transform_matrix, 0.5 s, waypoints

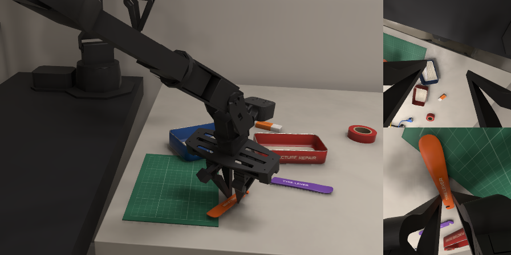R 418 -109 14, 19 26 -95, -80 60 0, 17. L 227 150 240, -4 -4 -100, -3 100 -4, 66. Camera 333 -672 387, 1 91 -41, 100 1 4
right matrix: -0.572 -0.797 0.194 0.418 -0.754 0.604 0.258 -0.109 -0.323 0.001 -0.946 0.014; gripper: 0.017
left matrix: -0.999 -0.033 -0.041 0.227 -0.031 0.999 -0.038 0.150 0.043 -0.037 -0.998 0.240; gripper: 0.066

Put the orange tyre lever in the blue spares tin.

right matrix: -0.721 -0.659 0.214 0.414 -0.615 0.751 0.240 -0.065 -0.319 0.041 -0.947 0.077; gripper: 0.007
left matrix: -0.999 -0.034 -0.041 0.227 -0.032 0.999 -0.039 0.150 0.042 -0.037 -0.998 0.240
